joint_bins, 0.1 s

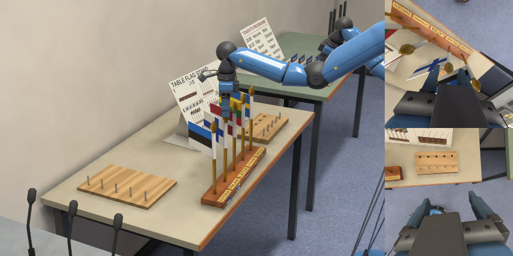R joints 17 0 130 0 -104 -20, 464 -335 1094, 42 -13 -90, 2 -99 15, 94. L joints 7 45 62 0 -107 -168, 673 288 1086, 0 0 -100, -32 95 0, 46. Torso joints 817. Base. Camera 22 2106 1865, 36 -84 -40, -92 -39 -1

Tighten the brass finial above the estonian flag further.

128 128 128 128 128 128 255 129 131 130 128 123 141 124 128 128 128 128
